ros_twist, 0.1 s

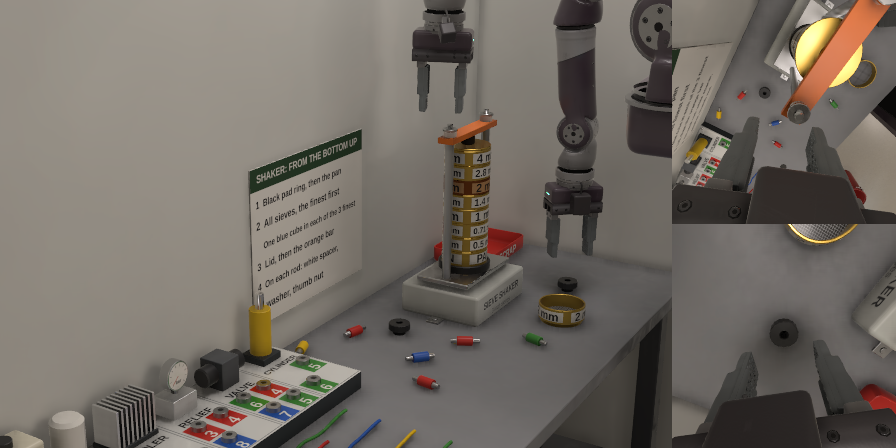R 315 -141 83, 0 0 -100, 75 66 0, 56. L 467 94 379, 1 0 -100, -94 -34 -1, 48. Base. Camera -358 1722 776, 51 -80 -32, -85 -53 -1

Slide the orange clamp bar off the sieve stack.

right_twist: {linear: {x: 0.000, y: 0.000, z: 0.000}, angular: {x: 0.00, y: 0.00, z: 0.00}}
right_gripper: {position: 0.056}
left_twist: {linear: {x: -0.027, y: -0.179, z: -0.002}, angular: {x: 0.02, y: 0.02, z: -0.83}}
left_gripper: {position: 0.048}
cmd_vel: {linear: {x: 0.000, y: 0.000}, angular: {z: 0.00}}
